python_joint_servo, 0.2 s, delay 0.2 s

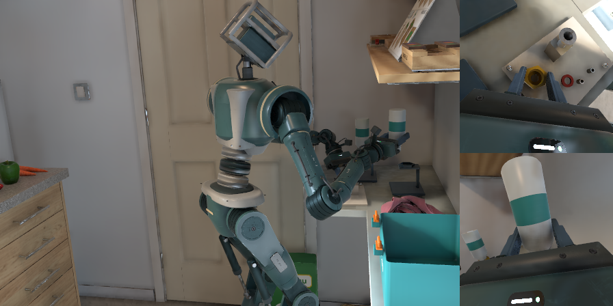R joints -7 41 -13 126 -58 -21 92, 494 -244 259, 95 18 25, 19 -98 0, 55. L joints 46 27 -65 92 -104 59 -38, 451 -15 37, 3 -64 -77, -100 -5 1, 39. Torso joints 416. Base. Camera -775 -1599 675, 40 89 -24, 90 -42 -6
right.servo_j([-0.124, 0.719, -0.223, 2.202, -1.012, -0.368, 1.599])
right.gripper.move(0.055)
left.servo_j([0.801, 0.478, -1.135, 1.598, -1.820, 1.025, -0.668])
left.gripper.move(0.039)
torso.move(0.416)
base.move(0.000, 0.000, 0.000)

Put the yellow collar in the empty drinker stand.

right.gripper.move(0.052)
left.servo_j([0.840, 0.467, -1.125, 1.641, -1.872, 1.046, -0.524])
left.gripper.move(0.036)
